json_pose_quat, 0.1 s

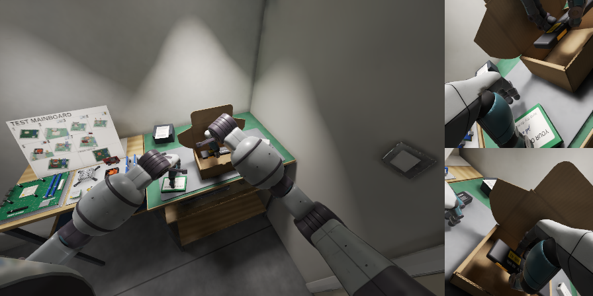R 659 101 987, 6 -11 -99, 88 47 0, 42, tips 21 26 153, 30 89 155, 6 89 154. L 543 289 912, -1 8 -100, -99 -14 0, 92, tips 21 -2 154, 30 -114 155, 6 -114 154. Base. Camera 109 8 1552, 71 7 -70, 10 -99 0
{"right": {"position": [0.659, 0.101, 0.987], "rotation": [0.053, 0.516, 0.854, -0.030], "gripper": 0.042, "thumb": [0.021, 0.026, 0.153], "index": [0.030, 0.089, 0.155], "middle": [0.006, 0.089, 0.154]}, "left": {"position": [0.543, 0.289, 0.912], "rotation": [0.029, -0.756, 0.653, 0.031], "gripper": 0.092, "thumb": [0.021, -0.002, 0.154], "index": [0.030, -0.114, 0.155], "middle": [0.006, -0.114, 0.154]}, "base": [0.000, 0.000, 0.000]}

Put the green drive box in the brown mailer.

{"right": {"position": [0.659, 0.101, 0.988], "rotation": [0.054, 0.516, 0.854, -0.030], "gripper": 0.028, "thumb": [0.023, 0.047, 0.148], "index": [0.029, 0.074, 0.151], "middle": [0.006, 0.082, 0.152]}, "left": {"position": [0.533, 0.288, 0.919], "rotation": [0.029, -0.759, 0.650, 0.031], "index": [0.030, -0.115, 0.155]}}
